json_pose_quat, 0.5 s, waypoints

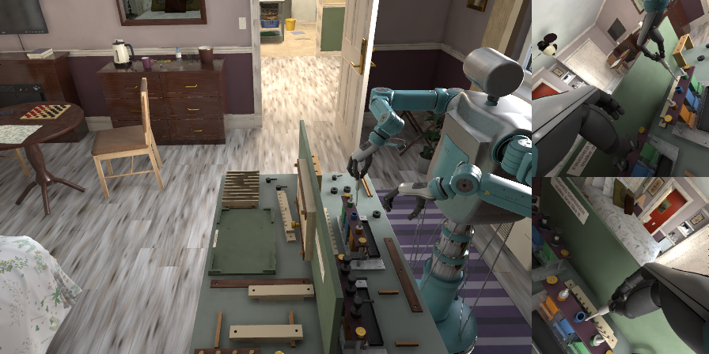R 481 58 314, 0 -1 -100, 97 23 -1, 4, tips 15 38 125, 21 56 126, 4 57 126. L 419 330 354, 18 -11 -98, -84 50 -21, 49, tips 15 -15 124, 21 -79 125, 4 -79 125. Base. Camera 819 1215 1050, 1 -84 -54, -100 0 -2
{"right": {"position": [0.481, 0.058, 0.314], "rotation": [0.000, 0.619, 0.785, -0.004], "gripper": 0.004, "thumb": [0.015, 0.038, 0.125], "index": [0.021, 0.056, 0.126], "middle": [0.004, 0.057, 0.126]}, "left": {"position": [0.419, 0.330, 0.354], "rotation": [0.052, -0.493, 0.864, -0.092], "gripper": 0.049, "thumb": [0.015, -0.015, 0.124], "index": [0.021, -0.079, 0.125], "middle": [0.004, -0.079, 0.125]}, "base": [0.000, 0.000, 0.000]}

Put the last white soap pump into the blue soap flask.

{"right": {"position": [0.479, 0.068, 0.301], "rotation": [-0.002, 0.608, 0.794, -0.001], "gripper": 0.000, "thumb": [0.015, 0.044, 0.123], "index": [0.021, 0.052, 0.124], "middle": [0.004, 0.054, 0.125]}, "left": {"position": [0.419, 0.329, 0.355]}}
